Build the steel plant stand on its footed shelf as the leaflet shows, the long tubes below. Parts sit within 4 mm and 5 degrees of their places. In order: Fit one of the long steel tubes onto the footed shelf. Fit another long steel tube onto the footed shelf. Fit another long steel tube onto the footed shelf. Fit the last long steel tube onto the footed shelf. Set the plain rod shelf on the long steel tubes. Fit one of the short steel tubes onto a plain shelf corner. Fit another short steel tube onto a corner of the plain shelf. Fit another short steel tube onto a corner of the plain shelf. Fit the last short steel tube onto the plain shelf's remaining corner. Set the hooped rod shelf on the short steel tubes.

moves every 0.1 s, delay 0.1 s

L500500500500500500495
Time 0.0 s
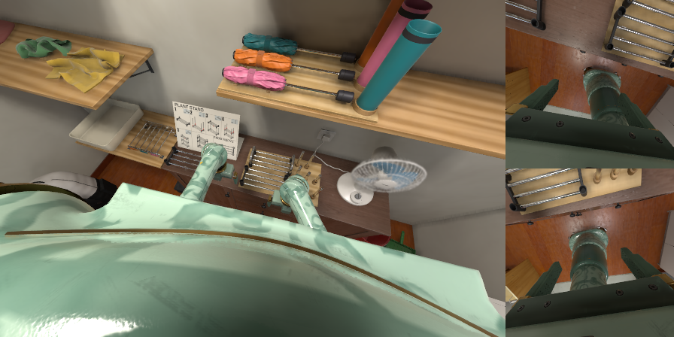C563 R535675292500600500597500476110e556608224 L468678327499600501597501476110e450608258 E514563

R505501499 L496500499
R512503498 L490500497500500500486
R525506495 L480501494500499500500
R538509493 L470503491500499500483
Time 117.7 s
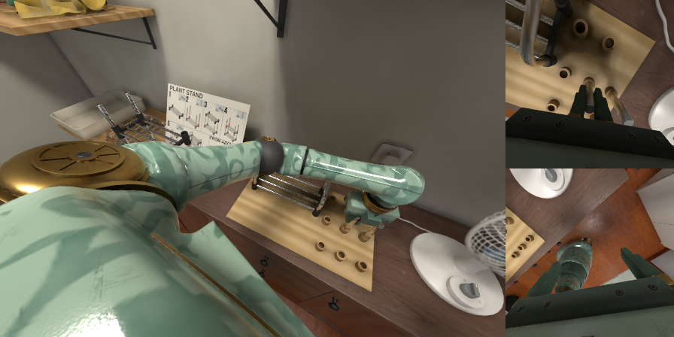C549 R610582216499600500556500417110e611554149 L580624304502600508596500472015e510569320 E546549

hold
hold
L499491499
L499481500
L498472501
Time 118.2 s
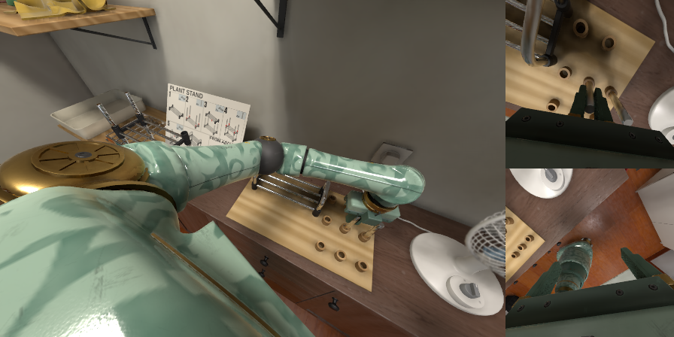C549 R610582216499600500556500417110e611554149 L580621303503600508596500472015e510567321 E546549

L495467503500501500500
L485462508500503501500
L474459514500503501500
L464462519499504500500
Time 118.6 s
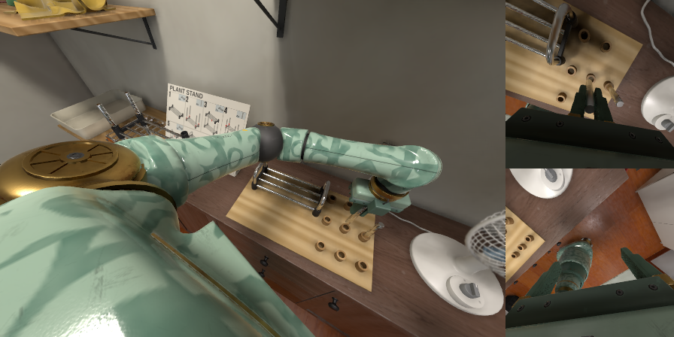C549 R610582216499600500556500417110e611554149 L577609305503600509595500470015e508560326 E546549

L458469521499504501500
L454475523500504501500e459485527
L452479523500504501500e455489524
L450482524500505501500e451489521
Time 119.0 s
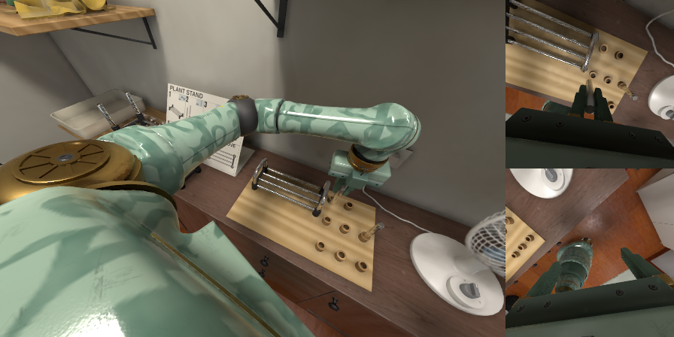C549 R610582216499600500556500417110e611554149 L558593315504600508593499464015e488551341 E546549

L449484525500505501500e449490517
L449486524500505501500e447492513
L449487524500505501500e445491509
L449488524500506501500e444492504
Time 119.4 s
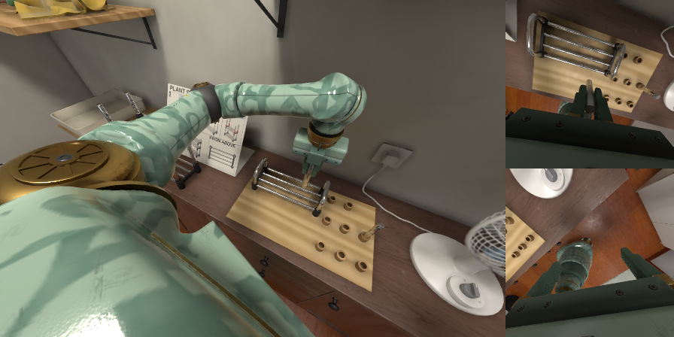C549 R610582216499600500556501417110e612554148 L539587324505600508591499458015e471548347 E546549

L449488524499506501500e445493499
L449488525500506501500
L449488525500506501500
L449488525500505501500
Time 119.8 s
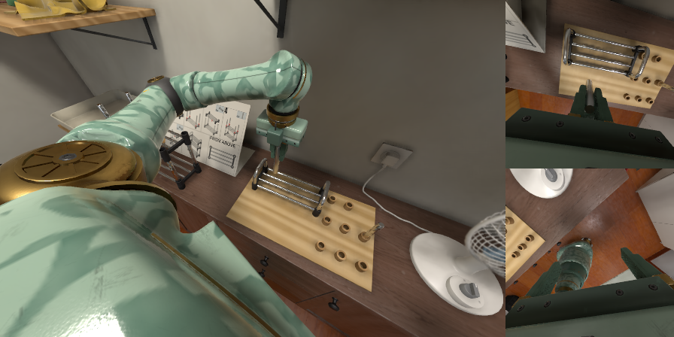C549 R610582216499600500556500417110e612554149 L515582336505600508586500449015e440544346 E546549

L449487524500505501500
L449486524500506500500
L450484524500506500500
L451482525500505501500
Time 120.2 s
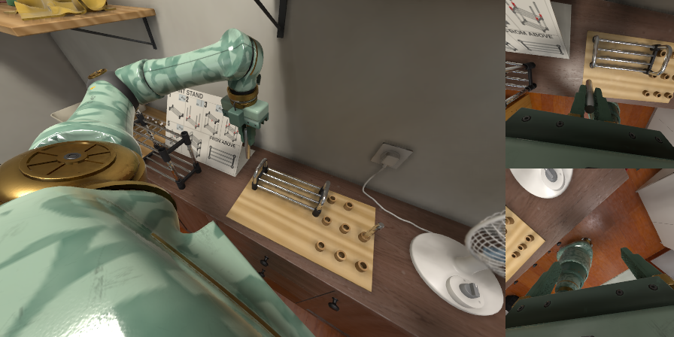C549 R610582216499600500556500417110e611554149 L496577345506600507582500443015e423539339 E546549

L453480525500505501500
L454476524500505500500
L455474523500504500500
L455473522501504501500
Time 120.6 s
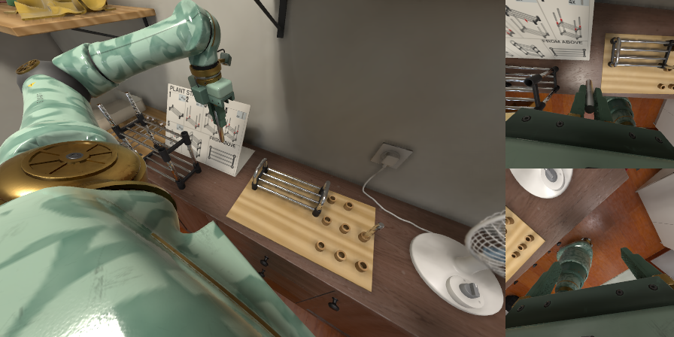C549 R610582216499600500556500417110e612554149 L473566357506600506577499436015e404530325 E546549

L455474522501505501500
L453479521500504500500
L452487519500503500500e487498484
L458501515501503501500
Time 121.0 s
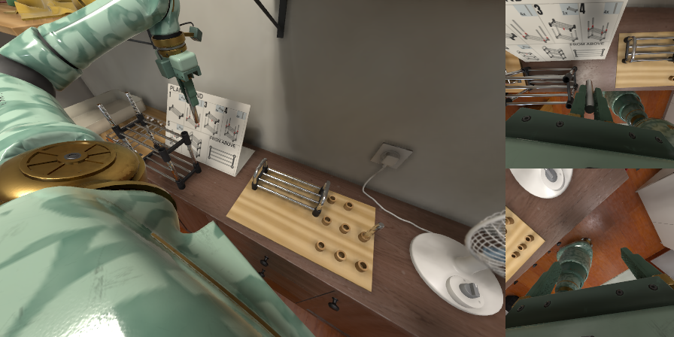C549 R610582216499600500556500417110e611554149 L453557367507600506573499431015e398527318 E546549

L468513511501502501500
L483517506
L494516502500501500500
L499510500
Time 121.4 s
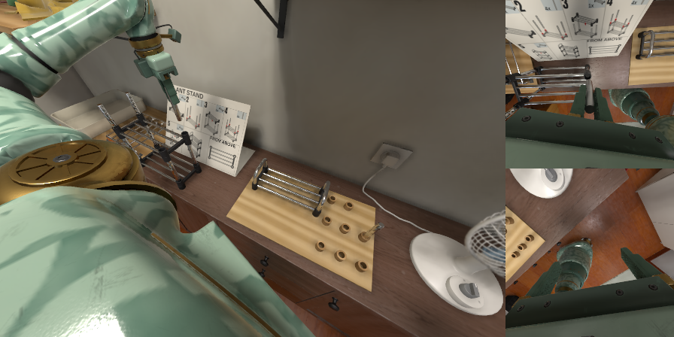C549 R610582216499600500556500417110e612554149 L442562371506600506571500429015e395529313 E546549

hold
hold
hold
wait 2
L500506501
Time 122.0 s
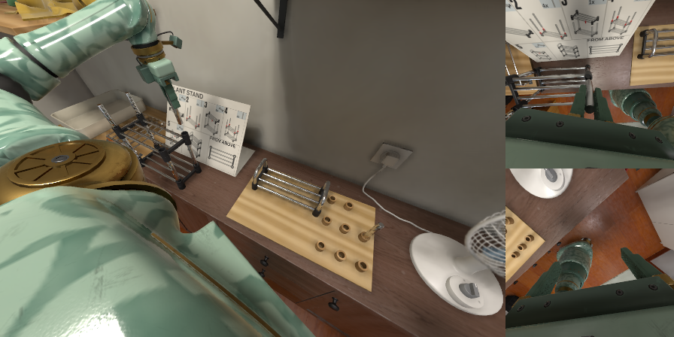C549 R610582216499600500556500417110e612554149 L442563371506600506570500429015e395529313 E546549

L500514502
L500519501
L500521500
L500518500
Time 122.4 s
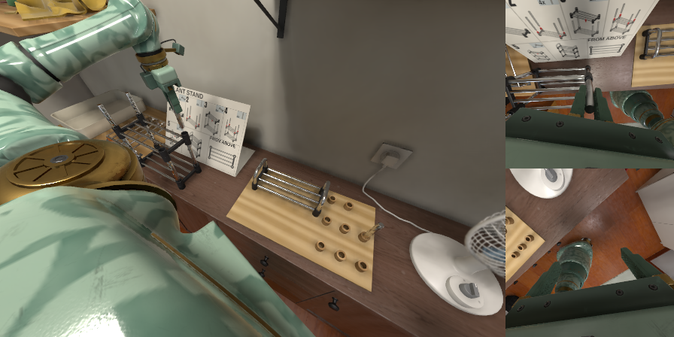C549 R610582216499600500556500417110e612554149 L442570371506600506570500429015e394530312 E546549

L500514500
L500512500e499505499
L500511500
L500511500
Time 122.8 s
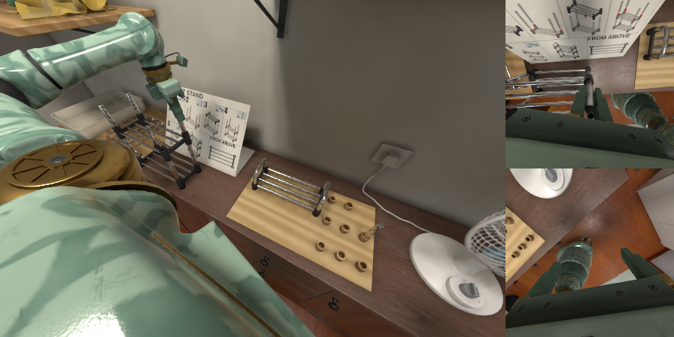C549 R610582216499600500556500417110e612554149 L442576371507600506570499429015e394531312 E546549

L500510499
L499506499
hold
hold
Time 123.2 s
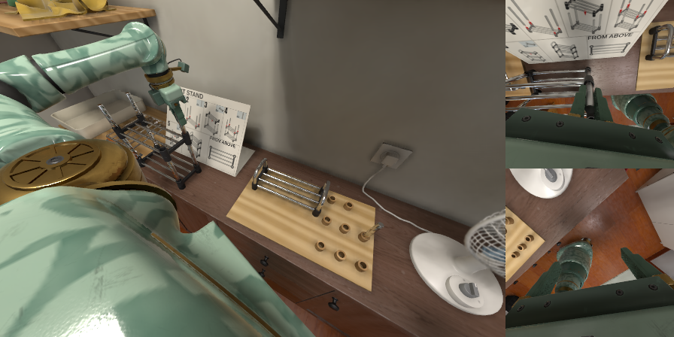C548 R610582216499600500556500417110e611554149 L442579371506600506570500429015e393531312 E546549

hold
hold
L500502500500500500524
L500501501
L500500501
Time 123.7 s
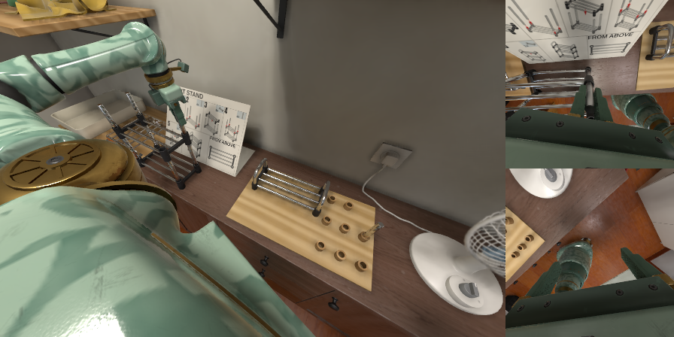C549 R610582216499600500556500417110e612554149 L442579371506600506570500429035e393531312 E546549

hold
hold
hold
hold
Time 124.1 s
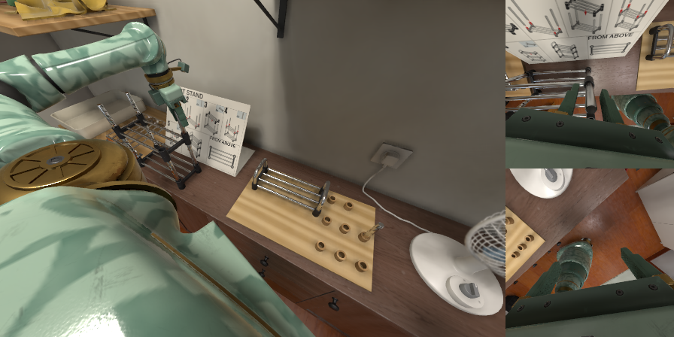C549 R610582216499600500556500417110e612554149 L442579371506600506570500429039e393531312 E546549

hold
hold
hold
hold
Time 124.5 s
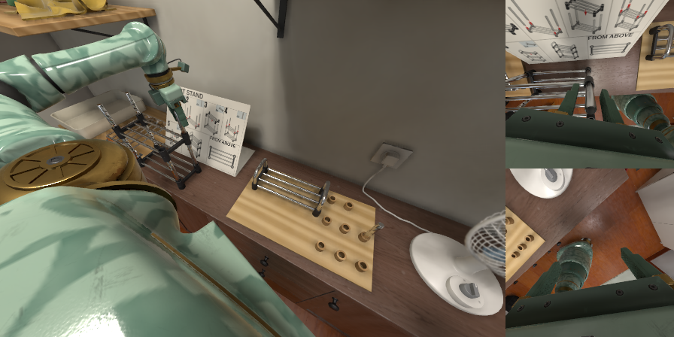C549 R610582216499600500556500417110e612554149 L442579371506600506570500429039e393531312 E546549

hold
L501492501500499500500
L503483502
L511474504500499500500
